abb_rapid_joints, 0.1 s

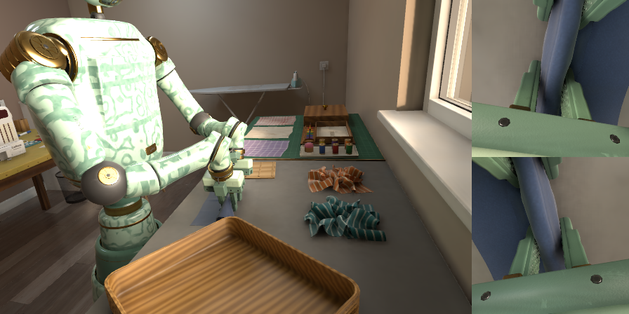R joints 38 18 -62 94 74 -98 0, 394 -18 17, 1 25 -97, 100 0 1, 23. L joints 29 16 -49 97 72 -107 -5, 392 46 17, 0 -25 -97, -100 -1 0, 22. Torso joints 369. Base. Camera 670 -792 454, -28 90 -33, 96 27 -8
T_ROB_R: MoveAbsJ [38.2,17.6,-62.1,93.7,73.6,-98.0,-0.5], vmax, fine, tool0;
T_ROB_R: g_MoveTo 23.1;
T_ROB_L: MoveAbsJ [28.9,16.3,-48.7,96.6,71.9,-107.3,-5.3], vmax, fine, tool0;
T_ROB_L: g_MoveTo 22.4;
Set_torso [369.0];
Set_base [0.0,0.0,0.0];

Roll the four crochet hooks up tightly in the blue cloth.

T_ROB_R: MoveAbsJ [38.0,17.7,-62.0,94.1,71.7,-97.0,-0.5], vmax, fine, tool0;
T_ROB_R: g_MoveTo 22.1;
T_ROB_L: MoveAbsJ [28.9,16.4,-48.9,96.9,70.4,-106.3,-6.4], vmax, fine, tool0;
T_ROB_L: g_MoveTo 21.2;
Set_base [0.1,-0.1,0.0];
